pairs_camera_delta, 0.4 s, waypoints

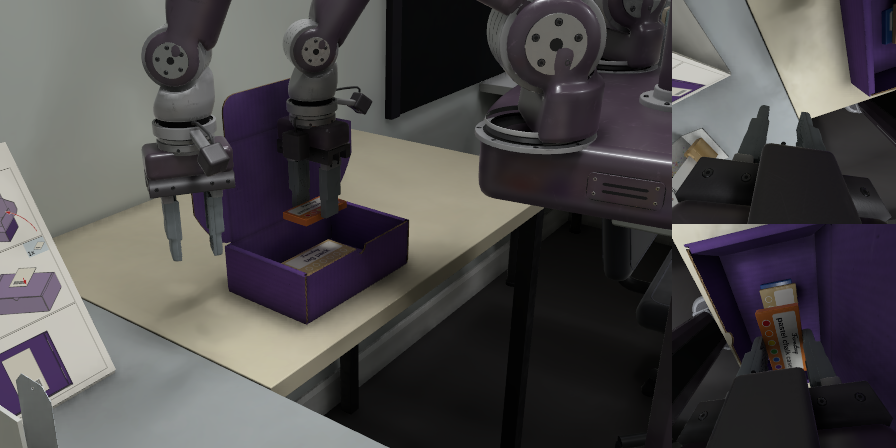R -30 -30 1126, 2 92 40, -77 -25 59, 44. L -164 24 921, 2 92 40, 95 -14 28, 36. Base. Camera 543, -1 -92 -40

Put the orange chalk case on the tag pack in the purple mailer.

R: position x=+2 y=+57 z=+24 rotation rx=+0.0 ry=+0.0 rz=-0.1 grip=-10 | L: position x=+0 y=+0 z=+0 rotation rx=-0.1 ry=+0.0 rz=+0.0 | base forward=+0 left=+0 turn_left=+0.0
